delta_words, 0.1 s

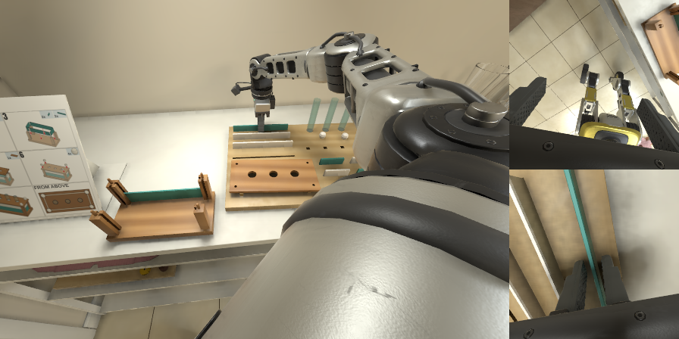R 22 445 615, 0 100 -1, -6 1 100, 20. L -358 80 5, 0 100 0, 65 0 76, 110. Base. Head -49 48. Camera 1334, 0 74 67, 100 0 0

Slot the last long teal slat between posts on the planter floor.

R up 1 L right 0 B500500500
